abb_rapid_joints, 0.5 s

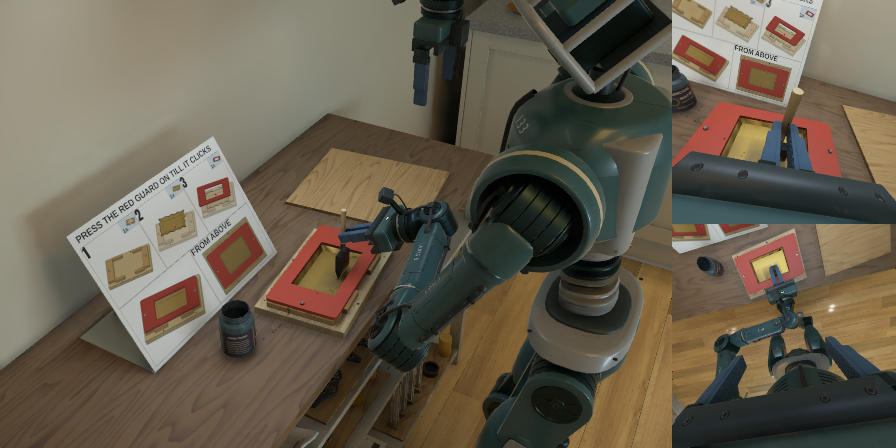R joints 134 13 -84 96 -46 98 -90, 287 18 499, 0 0 -100, 0 -100 0, 110. L joints 30 15 -77 109 -32 -92 79, 451 18 127, 90 10 -41, 10 -99 -2, 10. Torso joints 482. Base. Camera -108 1074 999, 40 -71 -58, -87 -49 0
T_ROB_R: MoveAbsJ [133.5,12.5,-84.3,96.4,-45.5,98.3,-90.4], vmax, fine, tool0;
T_ROB_R: g_MoveTo 110.0;
T_ROB_L: MoveAbsJ [30.3,14.9,-76.7,109.1,-32.1,-92.2,78.5], vmax, fine, tool0;
T_ROB_L: g_MoveTo 9.6;
Set_torso [481.9];
Set_base [0.0,0.0,0.0];

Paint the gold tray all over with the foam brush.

T_ROB_L: MoveAbsJ [30.8,8.1,-76.7,102.8,-32.8,-92.1,78.2], vmax, fine, tool0;
T_ROB_L: g_MoveTo 0.0;
Set_base [0.0,-0.1,0.0];
